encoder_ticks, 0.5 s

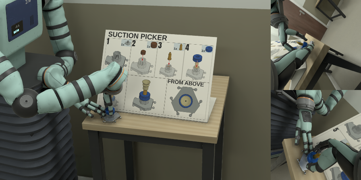R joints 44 16 -37 82 107 -110 -37, 407 -4 38, 0 0 -100, -53 85 0, 39, tips 13 13 104, 20 65 105, 6 65 105. L joints 14 6 -66 108 6 -123 102, 305 6 -15, 11 24 -97, -99 -2 -11, 25, tips 47 -87 63, 22 -121 81, 3 -129 86. Torso joints 247. Base. Camera 1040 -1273 827, -34 82 -45, 93 36 -5
2553,2229,1626,2985,3261,798,1632,39,13,13,104,20,65,105,6,65,105,2212,2121,1299,3273,2116,648,3209,25,47,-87,63,22,-121,81,3,-129,86,247,0,0,2048

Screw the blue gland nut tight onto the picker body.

2555,2229,1627,2982,3263,797,1631,33,13,16,104,19,63,105,6,62,105,2207,2108,1336,3248,2176,646,3175,10,47,-87,63,27,-92,101,7,-115,98,246,0,0,2048
